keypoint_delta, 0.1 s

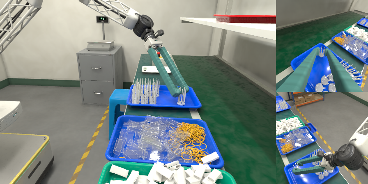R 206 341 822, 43 67 -60, -80 -2 -60, 34. Camera 413, 0 39 92, 100 -1 0

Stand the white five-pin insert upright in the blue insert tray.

R500504499495500497504501504
